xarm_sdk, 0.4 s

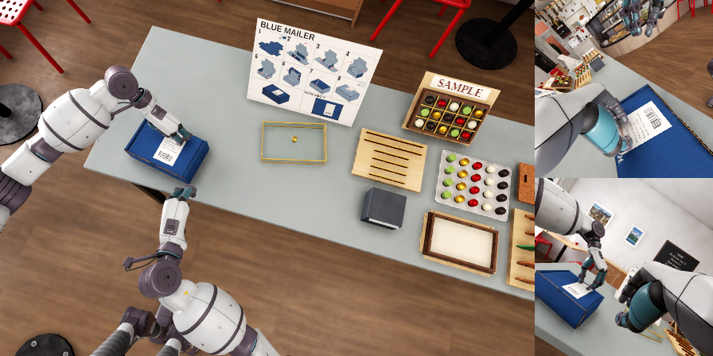R 519 -61 994, 57 5 -82, 82 8 57, 20, tips 21 37 154, 30 78 154, 6 78 154. L 732 90 896, 0 -2 -100, 16 99 -2, 28, tips 21 -34 153, 30 -82 155, 6 -82 154. Base. Camera 375 -328 1936, 29 6 -96, 29 -96 2
right.set_servo_cartesian([518.7, -60.5, 994.1, 145.4, 0.1, 95.4])
right.set_gripper_position(145)
right.move_thumb(21.4, 37.3, 153.5)
right.move_index(29.7, 78.0, 154.4)
right.move_middle(6.1, 78.1, 154.5)
left.set_servo_cartesian([731.7, 89.8, 895.9, -179.0, 0.2, 170.5])
left.set_gripper_position(197)
left.move_thumb(21.3, -34.0, 153.3)
left.move_index(29.6, -82.1, 154.6)
left.move_middle(5.8, -82.0, 154.4)
base.move(0.0, 0.0, 0.0)

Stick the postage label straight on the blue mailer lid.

right.set_servo_cartesian([520.7, -60.4, 993.2, 145.5, 0.1, 95.4])
right.set_gripper_position(148)
right.move_thumb(21.3, 37.0, 153.6)
right.move_index(29.7, 78.7, 154.5)
right.move_middle(6.1, 77.6, 154.5)
left.set_servo_cartesian([731.6, 89.6, 895.4, -178.5, 0.0, 170.5])
left.set_gripper_position(278)
left.move_thumb(21.3, -26.0, 153.3)
left.move_index(29.6, -89.6, 154.6)
left.move_middle(5.9, -90.3, 154.2)
base.move(0.1, 0.0, 0.0)
